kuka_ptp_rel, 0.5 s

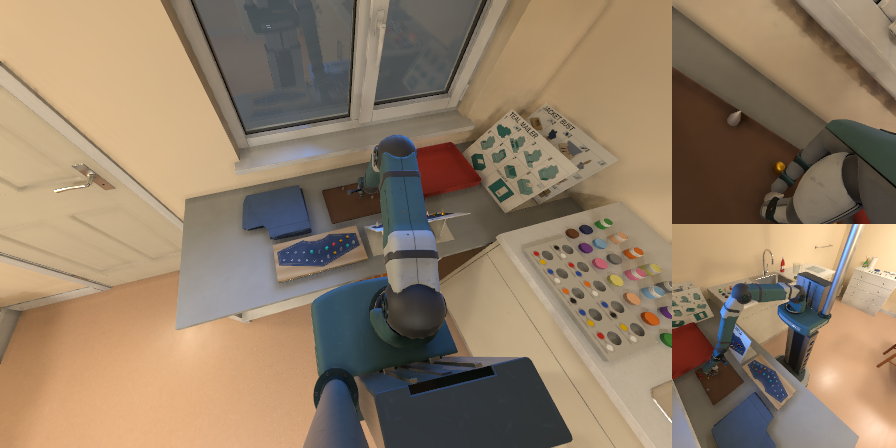R joints 10 72 84 -14 0, 678 -94 29, 0 0 -100, 98 -18 0, 1, tips 15 35 125, 16 59 126, 7 44 68. Torso joints 778. Base. Camera 7 160 933, 50 -9 -86, -19 -98 0

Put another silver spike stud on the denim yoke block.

PTP_REL {A1 -3.52, A2 -10.90, A3 16.79, A4 -5.74, A5 -0.24}
GRIP(0.0)
